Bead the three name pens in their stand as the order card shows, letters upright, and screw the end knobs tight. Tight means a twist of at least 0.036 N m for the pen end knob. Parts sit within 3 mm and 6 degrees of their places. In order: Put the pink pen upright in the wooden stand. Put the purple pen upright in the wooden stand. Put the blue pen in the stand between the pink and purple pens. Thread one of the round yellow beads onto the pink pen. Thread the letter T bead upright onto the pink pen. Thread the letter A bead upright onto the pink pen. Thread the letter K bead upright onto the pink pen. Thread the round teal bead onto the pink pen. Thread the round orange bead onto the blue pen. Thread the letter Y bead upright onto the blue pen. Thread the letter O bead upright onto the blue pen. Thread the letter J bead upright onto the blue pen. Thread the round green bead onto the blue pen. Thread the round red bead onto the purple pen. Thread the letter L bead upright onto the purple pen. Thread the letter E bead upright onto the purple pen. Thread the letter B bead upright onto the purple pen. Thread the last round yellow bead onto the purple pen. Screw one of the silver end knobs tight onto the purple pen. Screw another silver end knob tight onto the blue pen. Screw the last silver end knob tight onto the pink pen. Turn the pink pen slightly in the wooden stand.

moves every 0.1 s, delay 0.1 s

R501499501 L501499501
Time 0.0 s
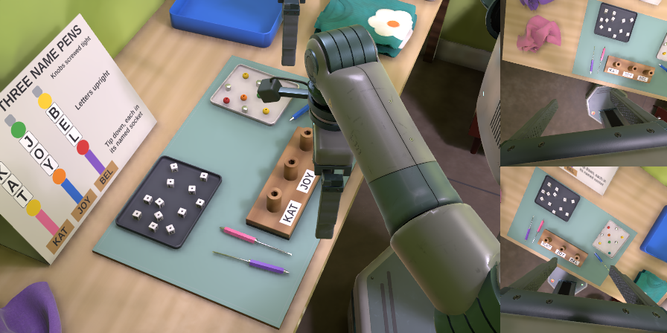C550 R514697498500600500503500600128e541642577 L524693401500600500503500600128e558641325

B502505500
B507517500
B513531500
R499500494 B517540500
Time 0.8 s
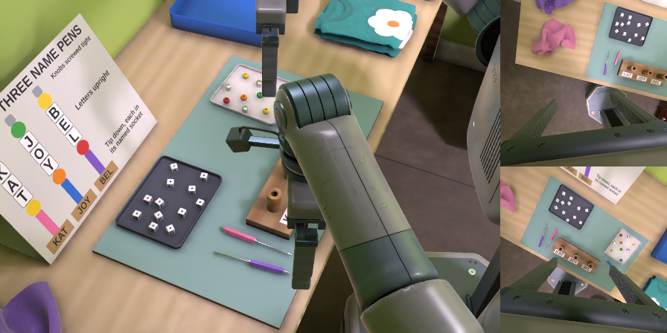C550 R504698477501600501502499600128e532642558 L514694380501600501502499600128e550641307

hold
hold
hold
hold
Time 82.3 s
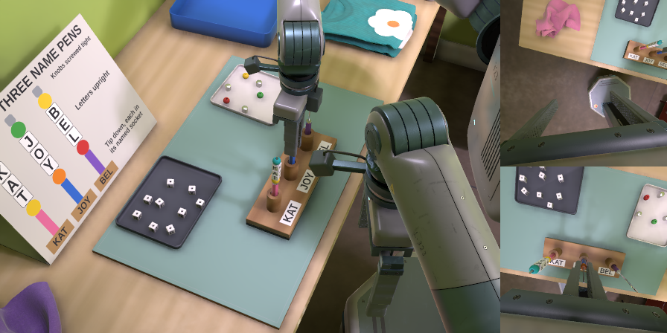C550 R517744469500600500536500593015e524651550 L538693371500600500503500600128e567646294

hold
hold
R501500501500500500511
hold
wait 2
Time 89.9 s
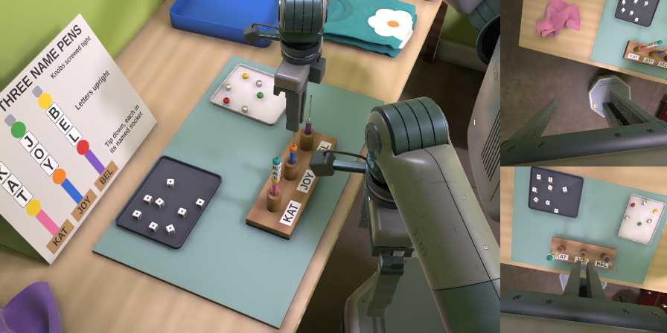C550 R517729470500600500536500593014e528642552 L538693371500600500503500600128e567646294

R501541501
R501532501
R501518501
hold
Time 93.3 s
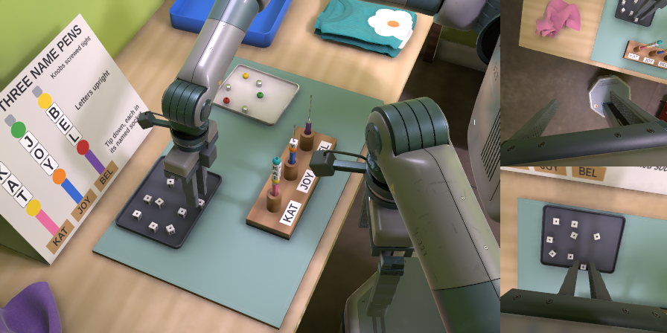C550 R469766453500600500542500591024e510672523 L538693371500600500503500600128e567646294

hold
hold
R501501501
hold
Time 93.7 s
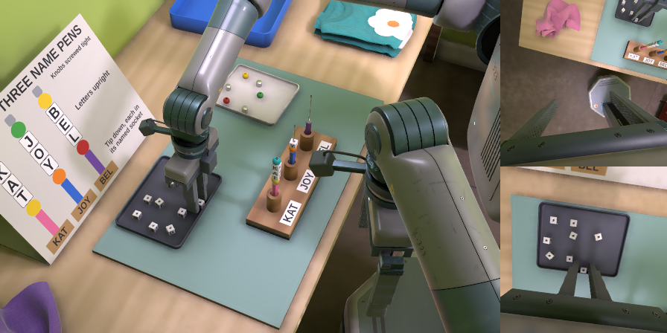C550 R469769453500600500542500591024e510673523 L538693371500600500503500600128e567646294

R501500501500500500487
hold
hold
hold
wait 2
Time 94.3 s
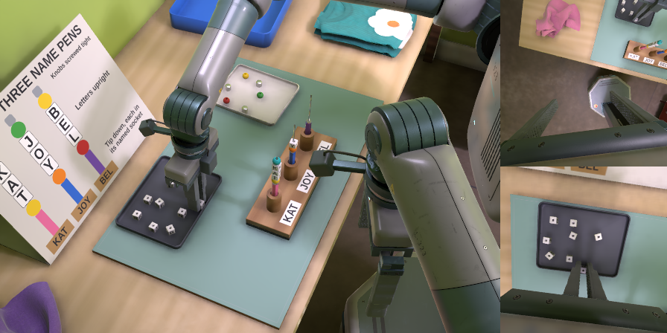C550 R469769453500600500542500591014e510673523 L538693371500600500503500600128e567646294

R503484501
R507467503
R517446507
R530434512500499500500e513456524
R543428517500498500500e518450531
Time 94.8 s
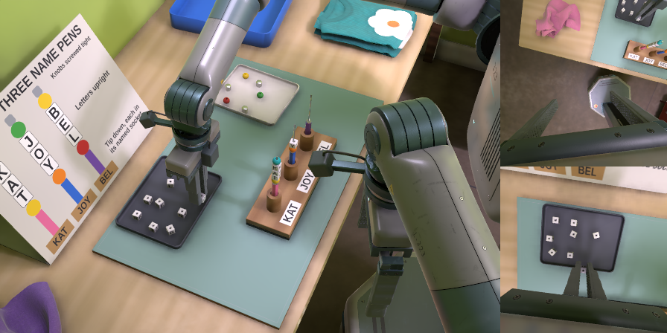C550 R471759454499600500542500591014e512665527 L538693371500600500503500600128e567646294

R552429519500497500500e523449536
R559433522500497499500e526453538
R564438524500497499500e528458538
R569443526500497499500e531461539
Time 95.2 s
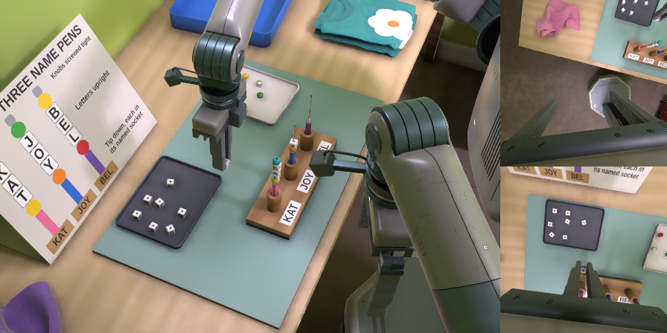C550 R487737460499600500539501592014e520649539 L538693371500600500503500600128e567646294

R571450527500497499500e532465538
R566463525e529473533
R557477522
R538488515
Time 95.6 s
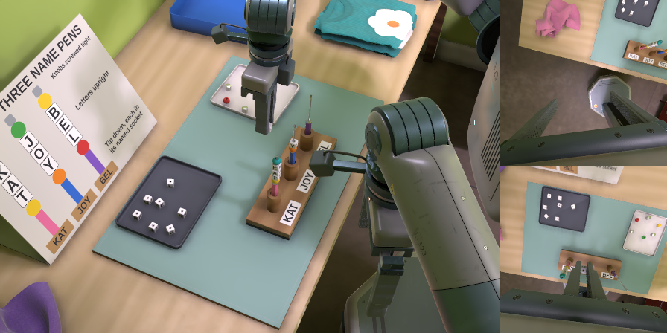C550 R507722468498600499536501593014e529639551 L539693371500600500503500600128e567646294

R521495509
hold
hold
hold
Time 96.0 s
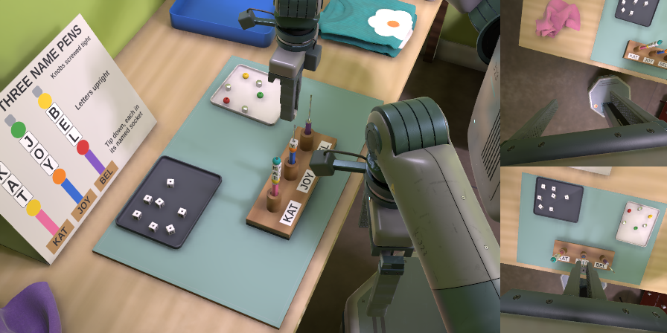C550 R514720471499600500536501593014e531638553 L538693371500600500503500600128e567646294

R502499500500500499500
hold
hold
hold
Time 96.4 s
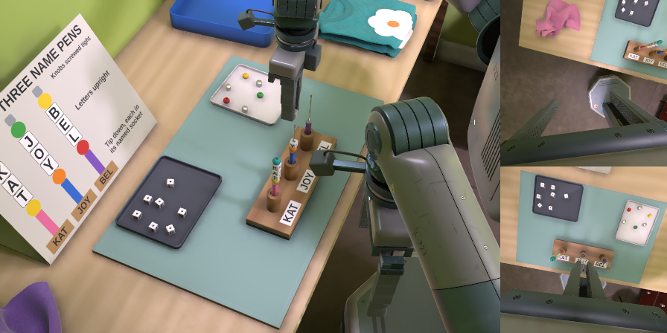C550 R515720471500600500536500593014e531638553 L538693371500600500503500600128e567646294

hold
R503506500
R505512499
R505515499
R504514500
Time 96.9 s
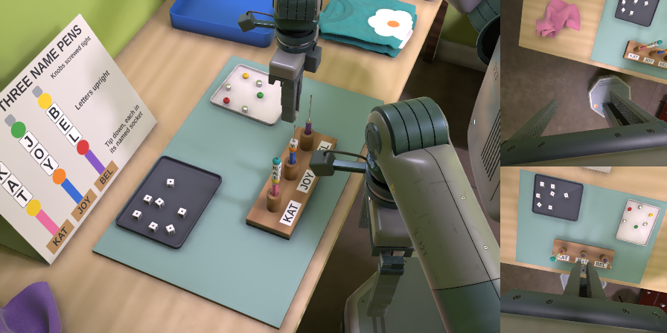C550 R515722470500600500536500593014e530639553 L538693371500600500503500600128e567646294

R502514501
R502517501
R501524501e493512497
R501529500
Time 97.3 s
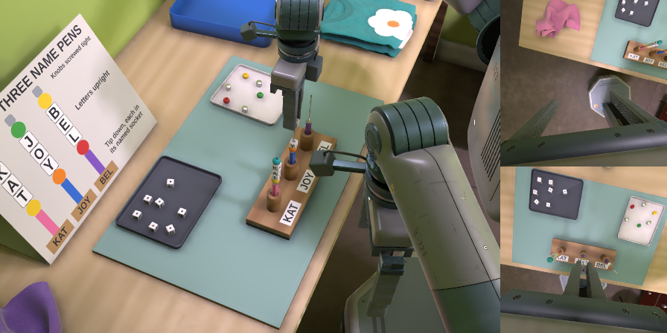C550 R516728470500600500536500593014e528642552 L538693371500600500503500600128e567646294

R501529501
R501524501
R501515501
hold
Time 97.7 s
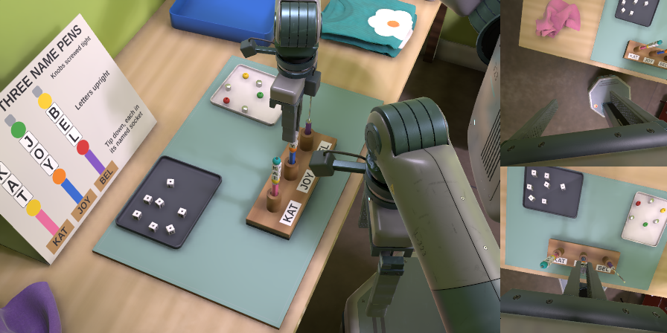C550 R516736470500600500536500593014e526647551 L538693371500600500503500600128e567646294

hold
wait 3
R501501501
hold
R501501500
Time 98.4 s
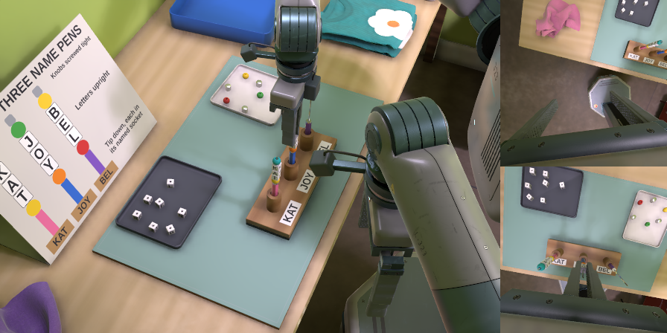C550 R516738470500600500536500593014e526647552 L538693371500600500503500600128e567646294

hold
hold
hold
R501501501500500500510
hold
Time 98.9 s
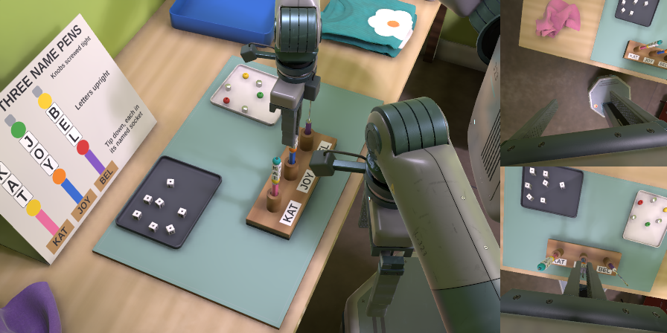C550 R516738470500600500536500593014e526647551 L538693371500600500503500600128e567646294

hold
hold
R493498502500500500494
R478497503
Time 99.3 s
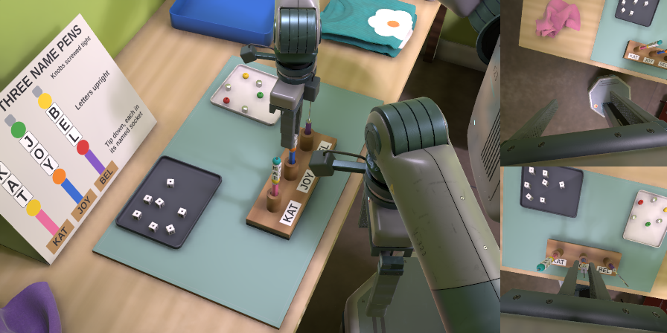C550 R516738470500600500536500593024e526647551 L538693371500600500503500600128e567646294

R458499500e494507494
R440503494500502501500e487511483
R428509484500503501500e480515470
R424514475500504501500e474520458
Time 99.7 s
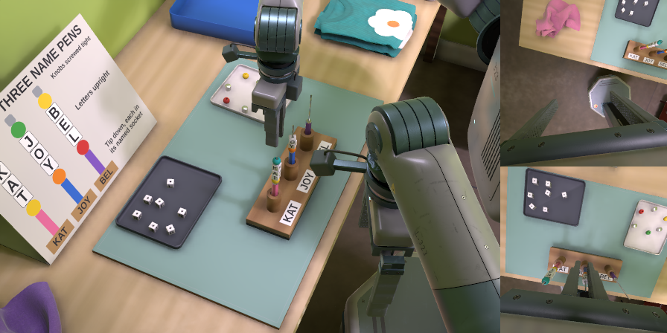C550 R502738469500600500537500593018e523650547 L538693371500600500503500600128e567646294

R425519468e472524449
R427522463500503501500e472527443
R429525460500503501500
R431527458500504502500
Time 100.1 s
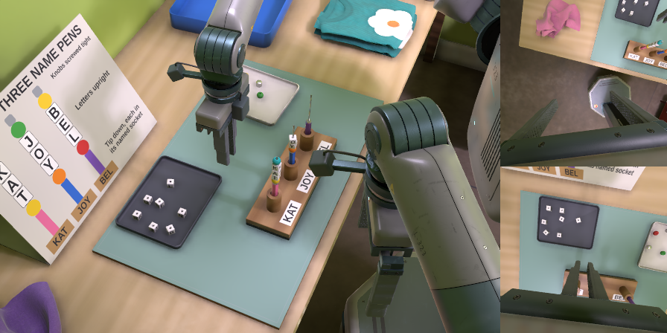C550 R479744459501600500540499592018e514658531 L538693371500600500503500600128e567646294

R433530456500504502500
R435533455500504502500
R444534459500504502500
R457532468
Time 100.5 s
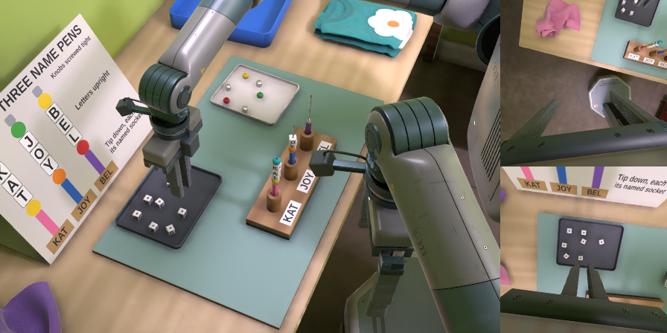C550 R457754445502600501544499590018e508671507 L538693371500600500503500600128e567646294

R473525479499502502500
R486515489
R494507496499501502500
hold
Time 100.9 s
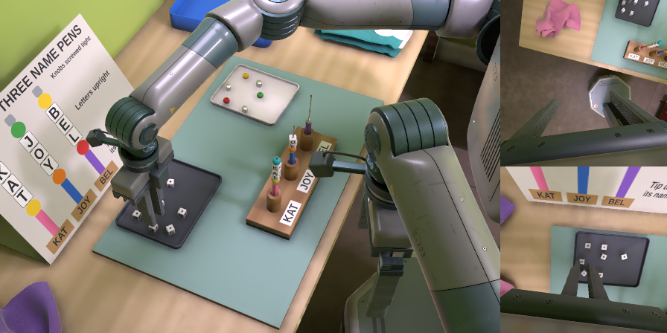C550 R448762438501600500546499589018e508678497 L538693371500600500503500600128e567645294

hold
R501500500
hold
hold
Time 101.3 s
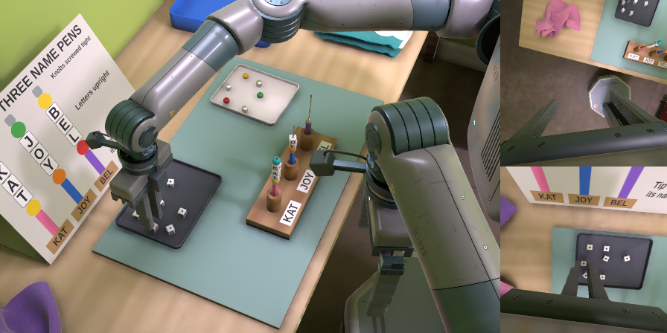C550 R448762438500600500546500589018e508678497 L538693371500600500503500600128e567646294

hold
hold
hold
R502498501
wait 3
R501505502500501500505
R500512502
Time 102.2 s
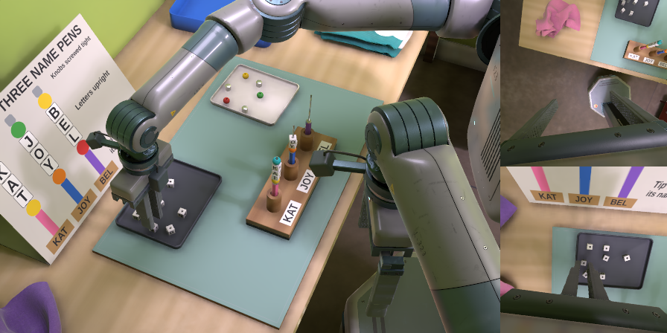C550 R448762438500600500547500589023e508678497 L538693371500600500503500600128e567646294

R500516502
R500515501
R501509501
hold
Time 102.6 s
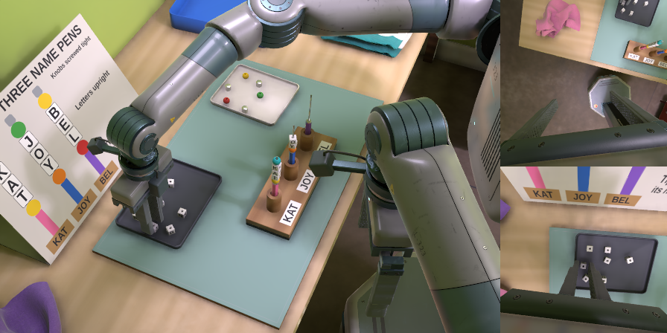C550 R448767438500600500547500588023e508681496 L538693371500600500503500600128e567646294

hold
hold
R501499501500500500488
hold
R501500500
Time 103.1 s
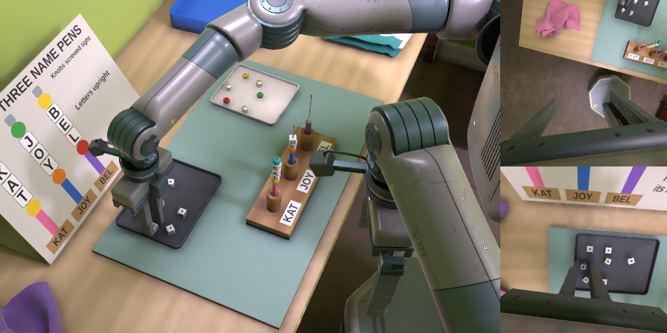C550 R448767438500600500547500588013e508681496 L538693371500600500503500600128e567646294

hold
hold
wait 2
R504485502
R509470504
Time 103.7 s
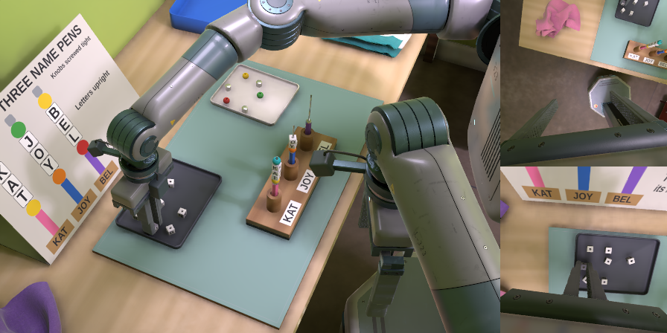C550 R448768438500600500547500588014e508681496 L538693371500600500503500600128e567646294

R521453510500499501500
R535444517500498500500e505452541
R549442523500497500500e508449551
R557444527500496499500e512451554
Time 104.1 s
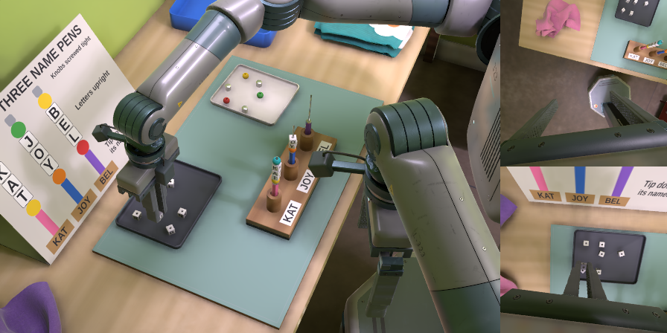C550 R454754441499600500546501589014e509667508 L538693371500600500503500600128e567646294

R563448529500496499500e516454555
R565452531500496498500
R567455532500496498500
R569458532
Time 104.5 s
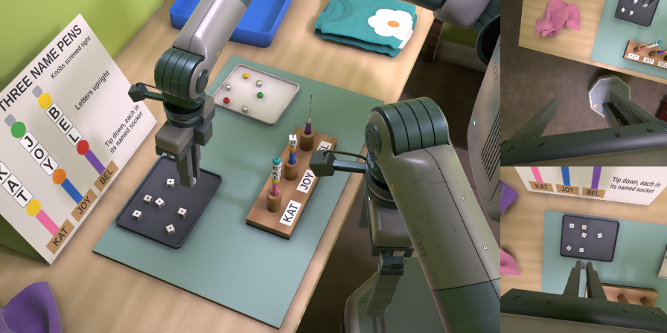C550 R473738450498600500542501591014e514653526 L538693371500600500503500600128e567646294

R570460533501497498500
R571463533501497499500e527470545
R572467534501496499500e529472544
R572471533500496499500e530475542
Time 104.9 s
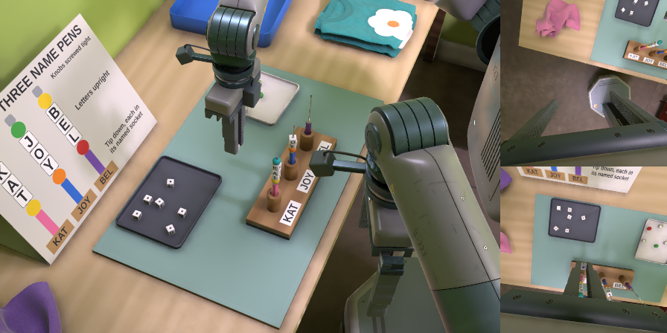C550 R494726460498600500539501592014e523643541 L538693371500600500503500600128e567646294

R565479530e527482537
R554487525500498498500e521489529
R536494517
hold
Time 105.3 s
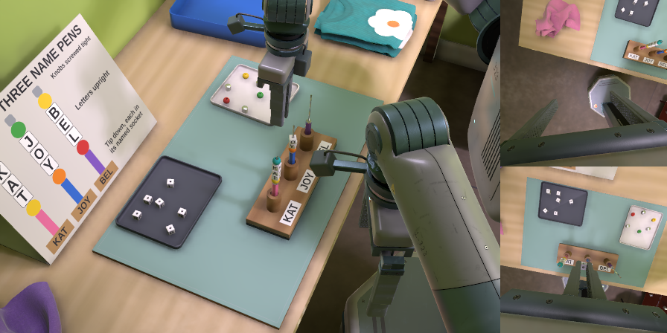C550 R513720469499600500536501593014e531638552 L539693371500600500503500600128e567646294

R508499504
hold
hold
hold
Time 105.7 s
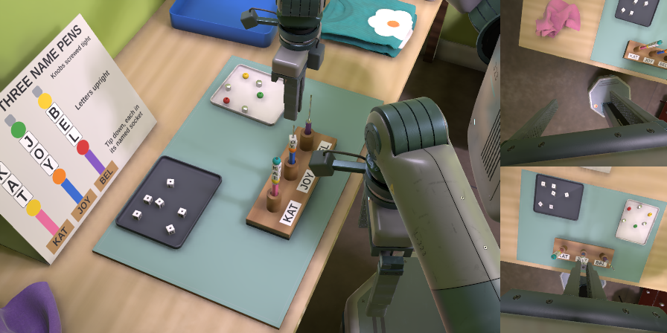C550 R516719470500600500536500593014e531638553 L538693371500600500503500600128e567646294

hold
R502505499
R503510497
R504514497
R503513499
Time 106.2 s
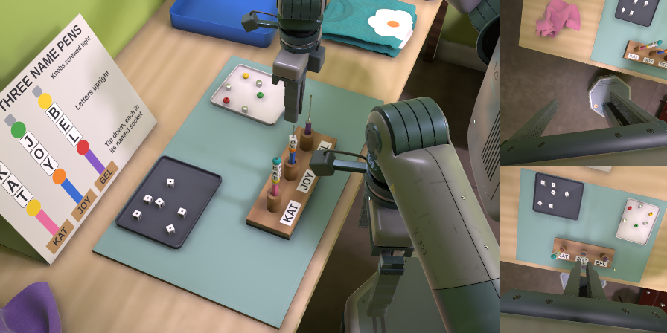C550 R516722469500600500536500593014e530639552 L538693371500600500503500600128e567646294

R502514500
R502516501
R502523502
R503527503e493514498
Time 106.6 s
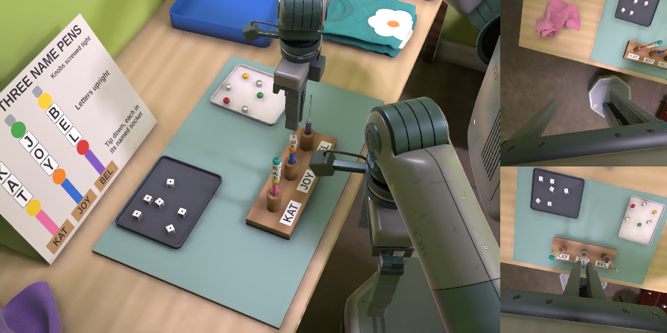C550 R517727469500600500536500593014e528642552 L538693371500600500503500600128e567646294

R502522503
hold
hold
hold
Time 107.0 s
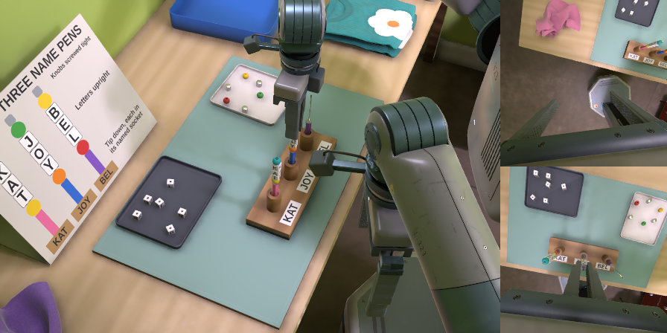C550 R517733470500600500536500593014e527644552 L538693371500600500503500600128e567646294

hold
hold
hold
R500500500
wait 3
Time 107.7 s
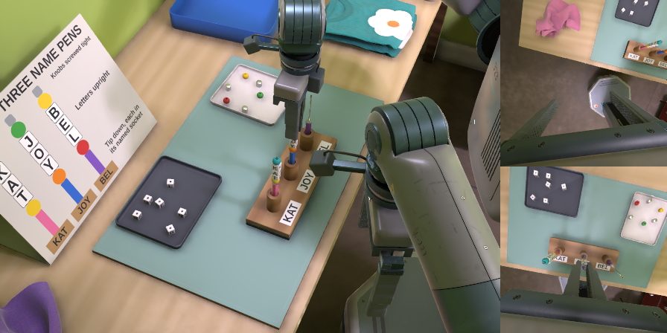C550 R517733470500600500536500593014e527644551 L538693371500600500503500600128e567646294

hold
R501501501500500500510
hold
hold
hold
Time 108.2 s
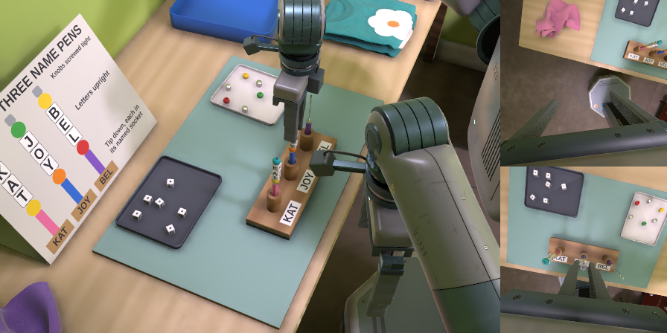C550 R517733470500600500536500593024e527644551 L538693371500600500503500600128e567646294

R495495506
R485490514
R475487530
R470491550500501500500e522508539
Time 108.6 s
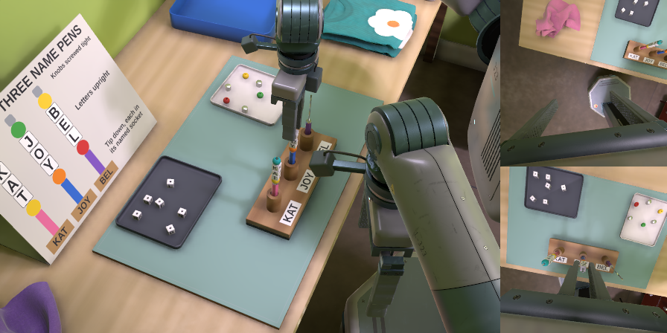C550 R514732472500600500536500593024e529645554 L538693371500600500503500600128e567646294

R470499566500502500500e529513550
R475508576
R482517580500502501500
R488525580
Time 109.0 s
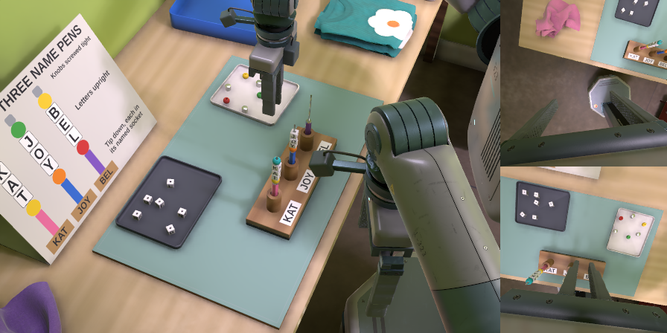C550 R505731491500600499537500593024e538650571 L538693371500600500503500600128e567646294

R492532578501502501500e538530548
R495538576501502500500e537529542
R497545571501502500500
R499552566501502500500
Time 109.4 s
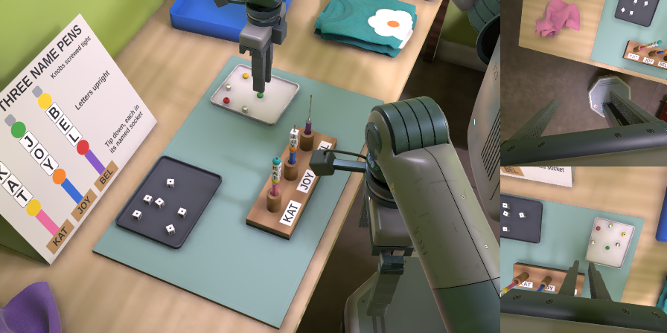C550 R501742516500600499539501592024e550660586 L538693371500600500503500600128e567646294

R500554553
R501549537
R501537521
R501521509
